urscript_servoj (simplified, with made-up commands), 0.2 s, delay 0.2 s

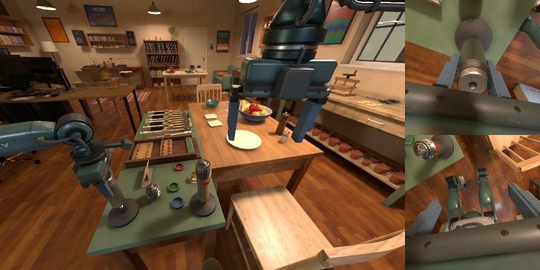R joints 137 32 -97 104 -47 98 -107, 339 -97 375, 0 0 -100, 0 -100 0, 110. L joints 123 71 -123 122 -82 83 161, 372 309 145, 0 -1 -100, -91 -41 0, 41. Torso joints 356. Base. Camera 119 5 506, 85 5 -53, 6 -100 0
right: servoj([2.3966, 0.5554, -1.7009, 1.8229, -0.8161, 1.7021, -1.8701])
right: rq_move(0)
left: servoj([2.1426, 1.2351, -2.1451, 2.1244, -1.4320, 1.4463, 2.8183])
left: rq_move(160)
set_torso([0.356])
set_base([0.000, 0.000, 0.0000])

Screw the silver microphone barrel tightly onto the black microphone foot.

right: servoj([2.3968, 0.5558, -1.7009, 1.8237, -0.8161, 1.7019, -1.8698])
left: servoj([2.1241, 1.2362, -2.1513, 2.1354, -1.4514, 1.4280, 2.8282])
left: rq_move(183)
